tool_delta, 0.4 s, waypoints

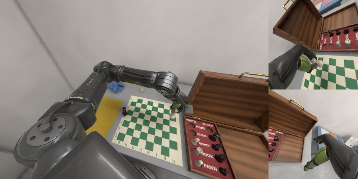R 550 188 -10, 0 100 0, 60 0 80, 96, tips 15 -12 123, 21 106 124, 4 106 125, -13 107 122, -28 104 102. L 212 392 261, 0 100 0, -95 0 -32, 8, tips 14 -33 124, 24 -56 126, 6 -55 126, -10 -43 56, -22 -42 51. Base. Head 37 43. Camera 538, 0 68 73, 100 0 0

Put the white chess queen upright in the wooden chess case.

R500500500 L594412530501500497492t502491498i499506498m500504498r500500500l501500500 B500500500
